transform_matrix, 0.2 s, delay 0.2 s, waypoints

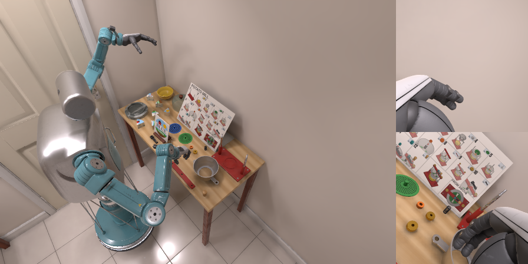R 458 -163 178, -2 2 -100, 95 32 -2, 40, tips 16 20 124, 24 75 125, 7 75 125. L 472 317 605, 52 -79 -34, -84 -54 -1, 96, tips 15 12 123, 24 -105 124, 6 -106 125. Base. Camera 251 -838 1211, 27 60 -75, 91 -41 0
right matrix: -0.321 0.947 -0.024 0.458 0.947 0.321 0.017 -0.163 0.024 -0.017 -1.000 0.178; gripper: 0.040; thumb: 0.016 0.020 0.124; index: 0.024 0.075 0.125; middle: 0.007 0.075 0.125
left matrix: 0.176 -0.838 0.516 0.472 -0.287 -0.545 -0.788 0.317 0.941 -0.010 -0.337 0.605; gripper: 0.096; thumb: 0.015 0.012 0.123; index: 0.024 -0.105 0.124; middle: 0.006 -0.106 0.125
base: 0.000 0.000 0.000

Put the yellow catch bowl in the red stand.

right matrix: -0.320 0.947 -0.017 0.458 0.947 0.321 0.023 -0.164 0.027 -0.009 -1.000 0.178; index: 0.024 0.074 0.125
left matrix: 0.176 -0.838 0.517 0.471 -0.288 -0.546 -0.787 0.317 0.942 -0.011 -0.337 0.604; index: 0.023 -0.106 0.124
base: 0.035 -0.019 -0.003
